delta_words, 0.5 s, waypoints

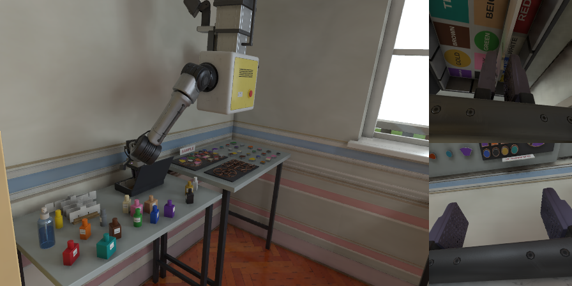R -9 34 1771, 0 100 0, -52 0 -86, 94. L -382 586 1375, 8 99 11, -83 0 56, 14. Base. Camera 1476, 2 26 97, 100 -7 0

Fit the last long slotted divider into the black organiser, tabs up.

R right 0 L left 3 up 28 near 4 close 4 B500500500
